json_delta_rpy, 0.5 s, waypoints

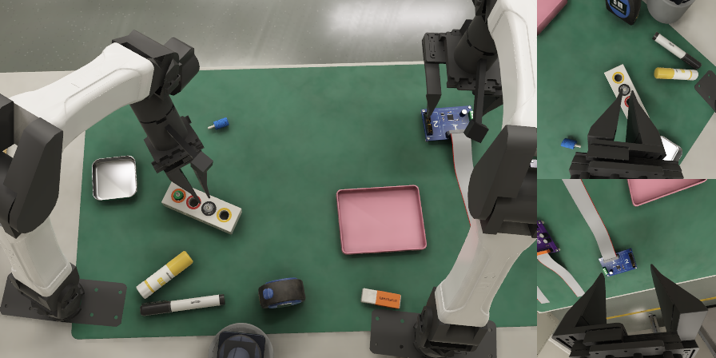R 398 -296 118, -6 3 -100, -7 100 4, 75. L 238 88 79, -45 -34 -82, -59 81 -1, 13. Camera 13 -46 946, 29 3 -96, 10 -100 -1

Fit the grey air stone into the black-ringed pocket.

{"right": {"position": {"x": -0.1, "y": 0.1, "z": 0.0}}, "left": {"position": {"x": 18.0, "y": 14.2, "z": 26.8}, "rotation": {"roll": 4.3, "pitch": -5.4, "yaw": -0.3}}}
